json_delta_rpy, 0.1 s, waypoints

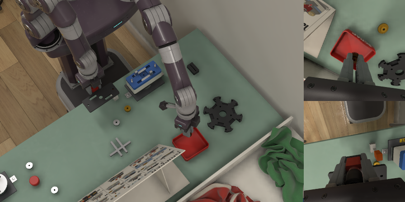R 297 -144 131, 0 0 -100, -2 100 0, 31. L 637 49 85, 18 -4 -98, -38 92 -11, 12. Base. Camera 1168 -433 1833, -37 23 -90, 58 81 -3

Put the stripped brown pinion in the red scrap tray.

{"right": {"position": {"x": -0.2, "y": 0.0, "z": 0.3}, "grip": 0.00}, "left": {"position": {"x": 19.3, "y": -1.1, "z": -19.1}, "rotation": {"roll": -0.1, "pitch": -1.5, "yaw": -1.5}, "grip": 0.00}, "base": {"forward": 0.4, "left": 0.2, "turn_left": 0.0}}
